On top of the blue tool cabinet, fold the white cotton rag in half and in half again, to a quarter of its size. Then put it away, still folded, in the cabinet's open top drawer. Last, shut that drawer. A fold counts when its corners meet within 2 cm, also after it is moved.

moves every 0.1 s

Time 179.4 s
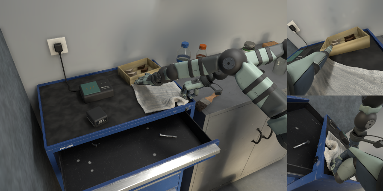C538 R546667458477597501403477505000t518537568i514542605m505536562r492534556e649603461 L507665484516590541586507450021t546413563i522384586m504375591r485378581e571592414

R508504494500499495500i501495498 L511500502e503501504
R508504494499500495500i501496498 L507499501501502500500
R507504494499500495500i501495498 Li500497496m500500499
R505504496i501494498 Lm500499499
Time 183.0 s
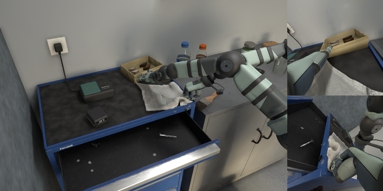C538 R549667457484599501401484505000t518537568i516534601m505536562r492534556e648601459 L510665490520588543585507447022t546413563i522383585m503374589r485378581e570595415

R502484499i497503502 L501496496502503494500
R502478500i499498499 L502496496502503494500m500498497
R500477501501500502500i499500500 L503496496502502494500m500498497
R497481503501500504500i499502501 L503496497502502495500m500498497
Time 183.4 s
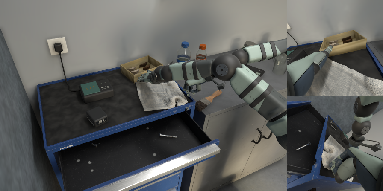C538 R548659457483598501402483505000t518537568i515538603m505536562r492534556e650597458 L510663489530584545583500444023t546413563i522382585m503372587r485378581e566595412

R493487507500500507500 L501497497503502495500m500499498
R488493511500500510500i500501501 L501498497503502494500m500498497
R486497513501500511500i500501501 L500498498502502494500
R485499513501500511500 L500497498502503495500
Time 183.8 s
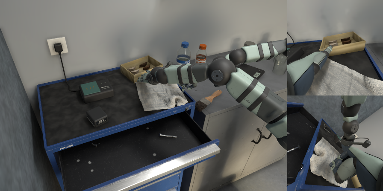C538 R541656462469595502405469505000t518537568i515540605m505536562r492534556e650599460 L509662488539580547581495441023t546413563i522382585m503373588r485378581e562598409

R486502513501500511500 L500497498502503495500
R487505511500500509500 L500497498502502495500
R489509509500500507500 L500497498503502495500
R491513507500500505500 L501497498503502494500
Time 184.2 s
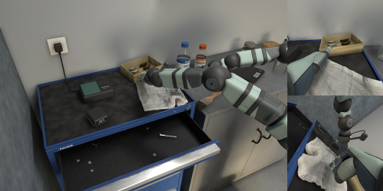C538 R535659466458591502409458504000t518537568i515539604m505536562r492534556e648607462 L509661488547574548578491438023t546413563i522382584m503373588r485378581e557602405

R494512506501500503500 L500498498502502495500
R498506502500500502500
R501501500500500501500
hold
